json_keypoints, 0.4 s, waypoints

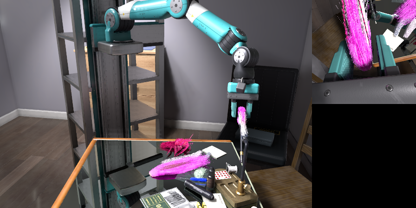R 846 36 214, 15 -15 -98, -71 -71 0, 36. Camera 1363 -652 547, -78 52 -34, 55 83 -1
{"arm": {"points": [828.1, 54.2, 331.1, 866.1, 55.6, 213.9, 826.7, 16.4, 213.9]}}

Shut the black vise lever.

{"arm": {"points": [825.9, 56.5, 352.4, 863.1, 58.9, 235.0, 823.8, 19.5, 234.9]}}
